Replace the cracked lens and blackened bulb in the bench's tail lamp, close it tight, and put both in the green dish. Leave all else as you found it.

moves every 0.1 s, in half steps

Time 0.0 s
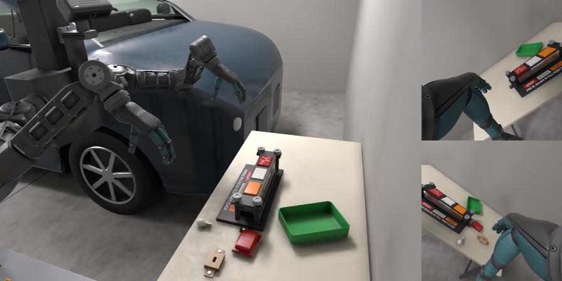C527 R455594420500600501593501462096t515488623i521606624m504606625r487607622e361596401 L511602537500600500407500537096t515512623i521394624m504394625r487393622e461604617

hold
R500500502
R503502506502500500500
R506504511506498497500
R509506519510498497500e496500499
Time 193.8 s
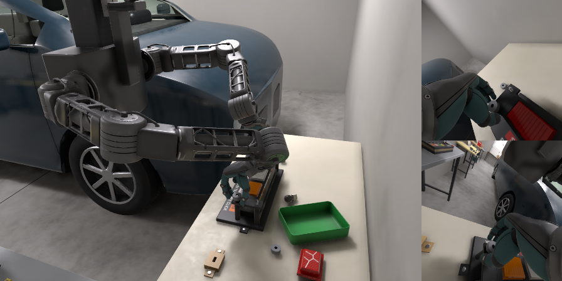C527 R508640429499600500427499568033t521521625i524569625m506570626r490540566e445573402 L539638499500600500438501422029t515476625i524432626m507431626r490460566e515565565

Rt494506500i500495500m500495500 Lt500495500i500506500m500506500
Rt494507499i500495500m500495500 Lt500495500i500506500m500507500
Rt494508499i500495500m501500500 Lt500496500i500506500m500507499
R503502506i500495500 Lt500498500i499502500m500501499
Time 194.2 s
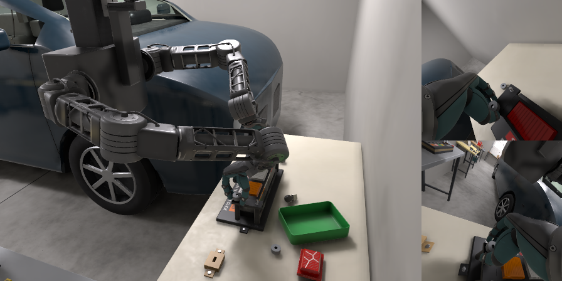C527 R508640429499600500427499568029t522522625i524563626m506568626r490540566e445573402 L539638500500600501438501422021t515472625i524437626m507436627r490460566e515565566

Ri500495500m500500499 Lt500495499i499503499m499504498
Rt493509499i500499500 Lt501489497i499505498m499506497r500500497
R503502506500512498500 L500500500500512500500t501486496i499508498m499509497
R503502506500550498500t493510499e469498470 L500500502498552500500t501488497i499507498m500508497r500500497
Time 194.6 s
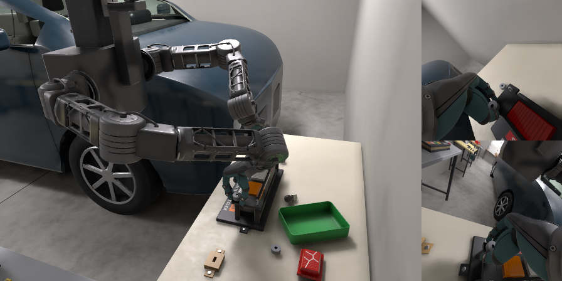C527 R509640429499600500432499573028t521523626i524563626m506570626r490540566e445573402 L539638499500600500433500426019t515470624i524437626m506436626r490460563e515565566

R503502504500588498500t494511499m500499500 L500500502498590500500r500500497e501470564
R502500502500608498500 L500500502500608502500r500500497
R502500500500614498500t497508498i499496499m500496499e410490434 L502500502500610502500t500487496m500508497r500500497e494476586
R502500500502612498500t499510497i499492498m500495498r500501498 L500500502500610500500i499507498r500499497
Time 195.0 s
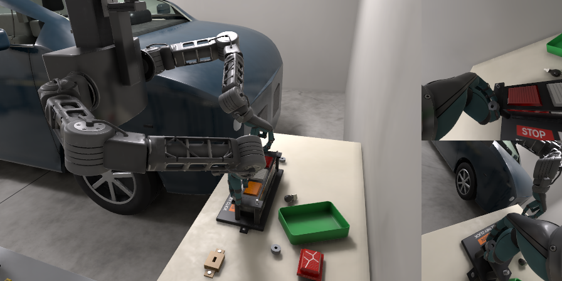C527 R508640430499600499500501600021t515530625i524563626m507570626r490540566e431572390 L539638500499600500400499493018t516471624i524438626m506437626r490460560e514560581

R502498500502608498500t502514495i498489497m499493497r500500497e415478454 L500500502500608500500e483486595
R508498497501600496500i498491497m498491497r500500497 L502500502500606500500t499487496r500499498
R511496494499592496500t505514496r500500497 L502500500498600502500e480492572
R517496490499584494500t501513496r500500497 L502500500498590502500i498508497r500499498
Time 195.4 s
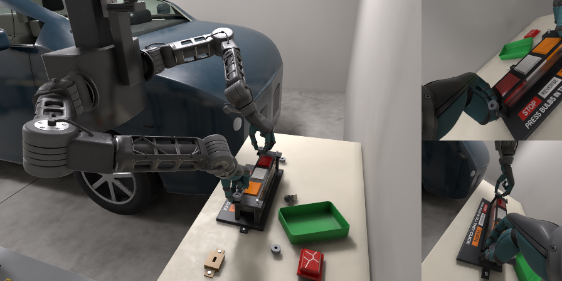C527 R506641432497600500562501578014t514532624i523553623m510570625r490540562e415567382 L538638500500600500422500562018t516469624i525437626m506435626r490459557e510557598

R520496485499578494500r500500497e475456493 L502500500500580502500
R520496483499570494500 L502500500500570502500
R520496481497566496500i500499500r500501497 L504500499500564502500
R510498486498562498500t494510497i499496499e500486502 L502500500498560502500
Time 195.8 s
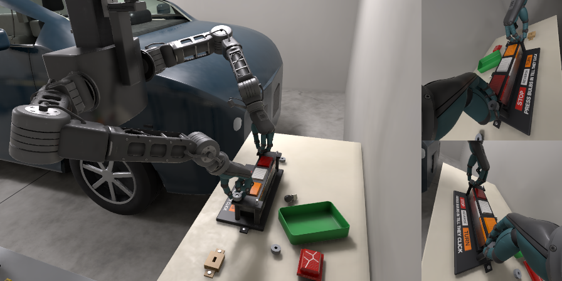C527 R508640432499600501591500541010t521535623i523556624m506566624r490541558e412560382 L538638500501600500462500592018t516469624i524437626m506435626r490458556e509556603

R508498487498562498500t491509497i499495499m500495499r500501498e500498500 L502500498498558502500e501538510
R506498485498566498500i499495498r500501498e504506501 L502500498500560502500e504564512
R506498485496572499500t491510496e512508502 L502498498500566502500
R506500483496582501500e532508510 L502498498500574502500
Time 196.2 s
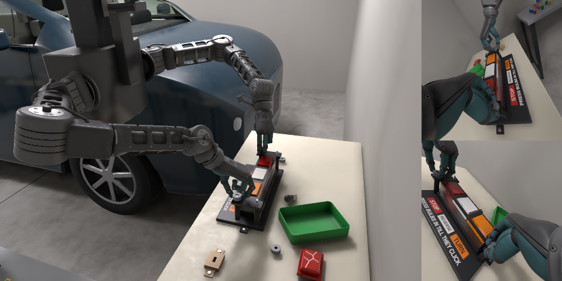C527 R508640432499600501600501494011t518534624i523554624m507567625r490542556e413560382 L539638500501600500505500600018t516469624i524437625m506435626r490458556e509565604

R504500483498592500500e545510516 L502498498500580502500
R501500482498602500500e560506526 L502498498500590502500
R499500482496608501500e576508538 L499498496500600502500
R498500484496612503500e581510543 L499498496500606502500
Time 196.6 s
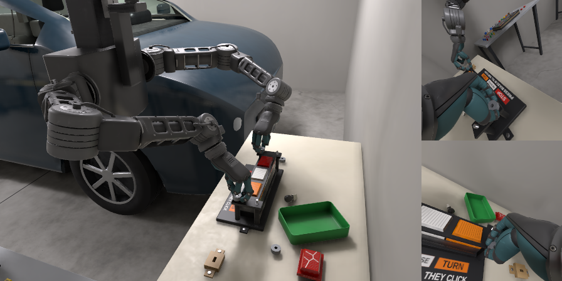C527 R510640432500600502572501430011t517534624i523554624m507567625r490542556e426562387 L539639500501600500566499575018t516469624i524437625m506435626r490458556e513573593

R494500485498614502500e582514551 L499498496500608502500
R490502487498614502500e576520554 L499498496500610502500t498489497r500499500
R488502490498614502500e566530551 L498498498502612502500
R487502492499590504500e546524540 L498498498502588502500
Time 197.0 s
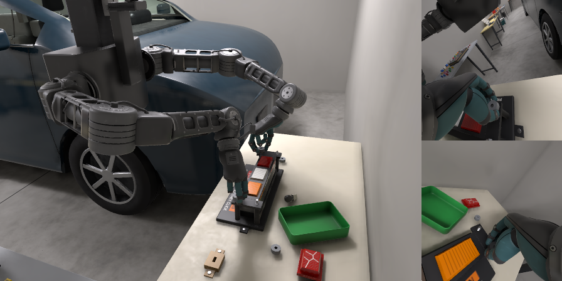C527 R511640430502600501501501400012t517534624i523555624m507568625r490542556e441566398 L539639500500600499600500508019t516470624i524437625m507436626r490457556e515574571

R485502496499546504500 L498496498502546502500
R484502498499514504500
Rt500511496i499497499r500501500
hold
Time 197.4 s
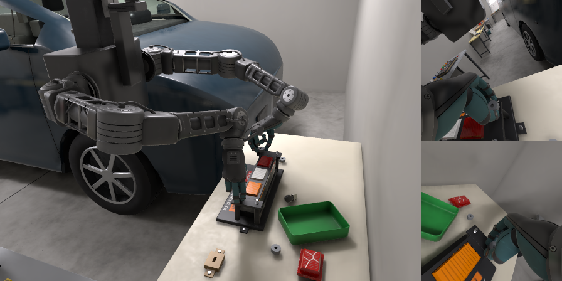C527 R511640430501600501489501401012t519534623i524556624m507568625r490543556e444568401 L539639500500600500600500496019t515470624i524437625m507435626r490457556e514574566

Rt499506499i499498500m500496499 Lt499494498i499504499m500505498
R488502500499502504500t497499500i500499499m500501500r500499500 Lt500499500i500500501m500501500
Rt496497500i500501499m500503500 Lt500502500i500498500m500498500
R488504500498500502500t496495500i500503499m500505500 L496498499t500504500i500496500m500496500
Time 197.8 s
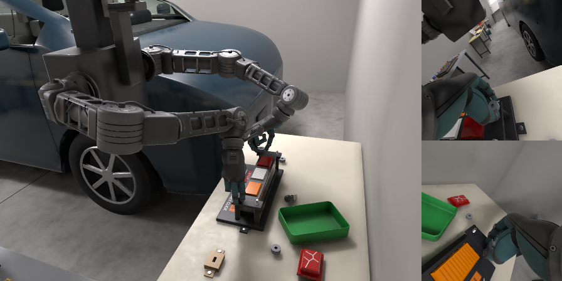C527 R510640430500600500488500401017t519532624i525559624m507569625r490542556e444568401 L539638500500600500600500496022t516471624i524435626m507433626r490457556e514574565

R490502497498474502500t496491500i500510500m500508500r500499502 L496500499500476500500t500508500i500493499m500493499r500501502e504494516
R493502497498432502500t496490500i500512500m500504500r500499505 L496502499500434500500i500493499r500501505
R496500499498400500500t496491500i499512501m500499500r500499508 L498502502502402500500t500504500i500496499m500497499r500501505
R498500500498390500500t499496500i499506501r500499506e428474446 L498500502500390502500m500500499r500501506e497494607
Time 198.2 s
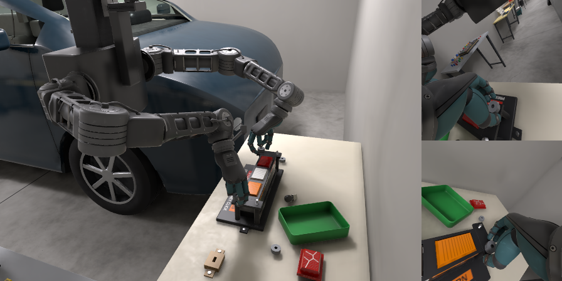C527 R509640430500600500538500408036t514521624i524572625m507573625r490541562e438565395 L539639500501600501590499544035t516478624i524428625m507427625r490458561e515574576

R500500498498390500500t500500501r500499505 L500498500500388500500m500501500r500501505
R500500498498390500500e416484451 L500498502500390500500r500501504
R498500500500392500500m500499500 L500500502498396500500
R501500504500396500500t500501500i500499500 L498500502498406500500i499501501
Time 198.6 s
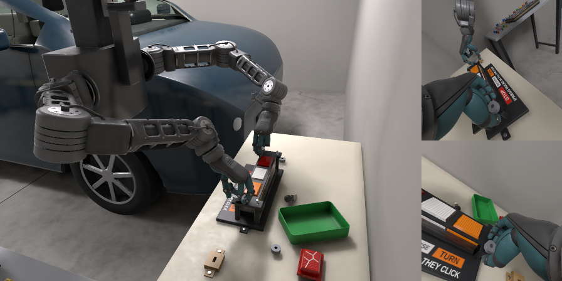C527 R509640430500600500592500461035t515522625i524573625m507571625r490540566e421562385 L539639500500600501534499594035t516478624i524428625m507428625r490459566e512570596

R502500500500406500500e442492478 L500500500498416500500e485460549
R501500496500416500500i500498500 L500500498500424500500
R500502498500426500500 L500500500500430500500
R500502500500434500500 L500498502500436500500
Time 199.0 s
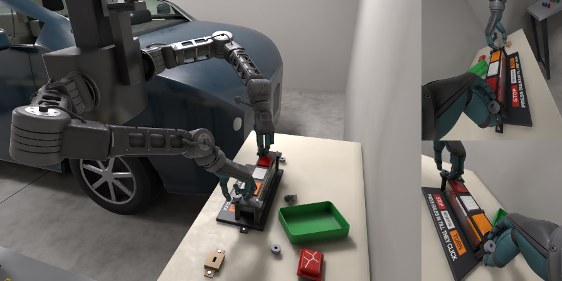C527 R509640430500600500598500518034t515522625i524571625m507571625r490540566e412560382 L539639500500600500482500598035t516478624i523429626m507428625r490459566e509561603

R500502500498438500500 L500500502500440500500e496470501
R502500498498442500500 L500500500500440500500
R500502500498442500500e502528498 L500500500500438500500
R500502500498438502500 L500500500500432500500
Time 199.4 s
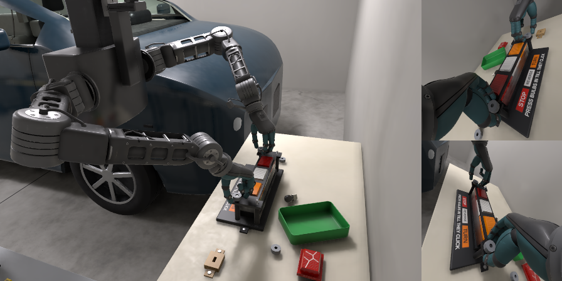C527 R509640430500600500582500557033t515522625i523571625m507571625r490540566e412561382 L539638500500600501443499582035t516478624i523429626m507428625r490459566e509557603

R498502500500432502500 L502498500500426498500
R498504500500424502500 L502500498500416498500
R498504500498416500500 L502498498500406498500e518510445
R498504500498406500500i500501500 L500500498500398500500
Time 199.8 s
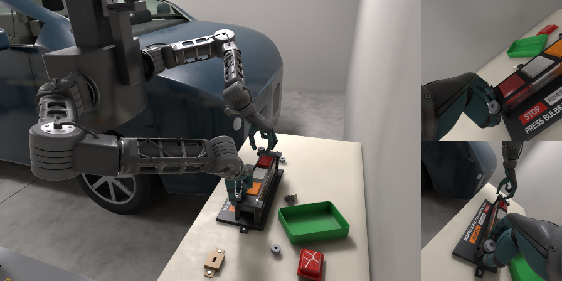C527 R509640430500600500540500592033t515522625i524571625m507570625r490540566e417569383 L539638500500600500406500534035t516478624i523429626m507428625r490459566e511559596

R498504502498396502500 L500500500500392500500e519506408
R498504502498390502500 L500502500500390500500
R498502502498388502500m500502501e593508559 L500500500502388500500e510516402
R498502502498388502500m500503501 L498500500502388500500
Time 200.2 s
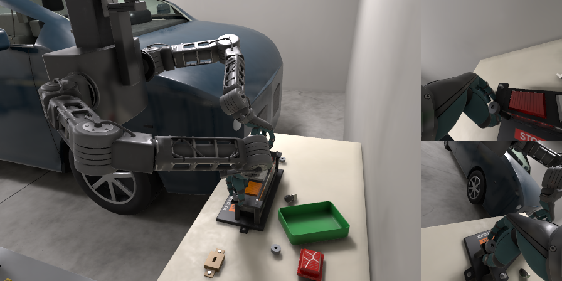C527 R509640430500600501464499593034t515522625i523572625m506571625r490540566e434574392 L539638500500600500410500457035t516478624i523429626m507428625r490459566e515562578

R498502502496390503500i500499500e585488569 L498500500502390500500e502530415
R500500502496420501500m499500500 L498500500502422500500
R503500504498462500500m500499499 L498500500502464500500
Rt493502499m500499500
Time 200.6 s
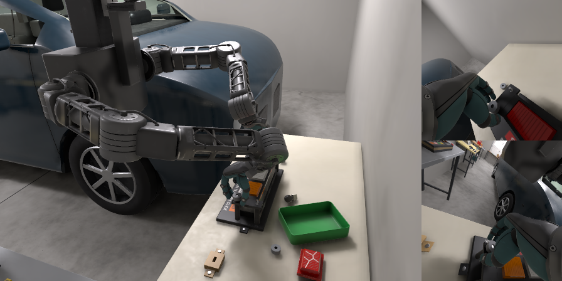C527 R508640429500600501427499568036t521520625i523571625m506571625r490540566e445573402 L539638499500600500438501421035t516478624i523429626m507428625r490459566e515567566

Rt491503499
R503500506498498500500t490504499
Rt489504499
Rt488505499 L501500504
Rt487505498
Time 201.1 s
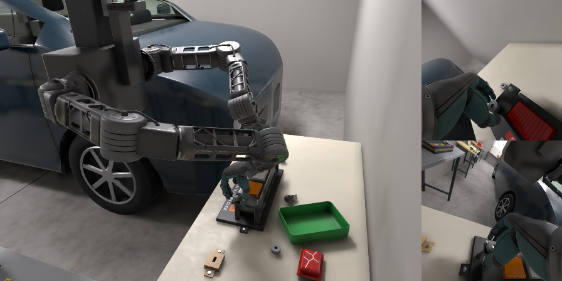C527 R508640429499600500427499568036t520520625i523571625m506571626r490540566e445573402 L539638499500600501438501422035t516478624i523429626m507428625r490459566e515567566

Rt487506498 L503500506
Rt486506498
hold
Rt485507498
hold
R505498509500498498500t484507497
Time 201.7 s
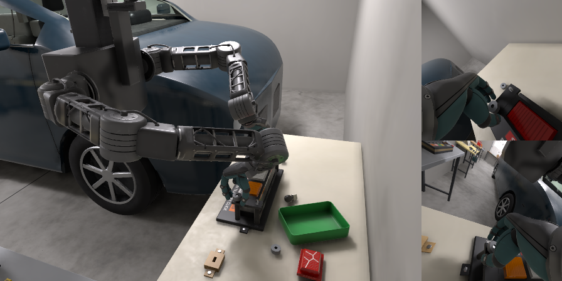C527 R508640429499600500427499569035t518521625i523571625m506571626r490540566e445573402 L539638500500600500438501422035t516478624i523429626m507428625r490459566e515567566

Rt484508497
hold
Rt484508497
Rt484508497
Rt483508497
hold
Rt483508496
Rt483508496
hold
Rt482508496
L503498506
hold
